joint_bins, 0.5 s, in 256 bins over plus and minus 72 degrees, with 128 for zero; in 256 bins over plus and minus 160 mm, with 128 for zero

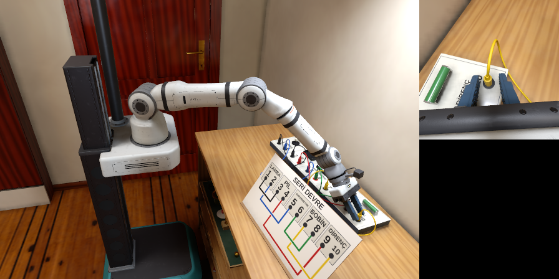R joints 24 75 57 -71 28 98, 767 -424 55, 32 -63 -70, -89 -46 1, 32. Torso joints 574. Base. Camera 85 -1037 817, 18 83 -53, 98 -20 2

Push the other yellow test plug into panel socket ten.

126 118 140 129 129 127 75 128 128 128 128
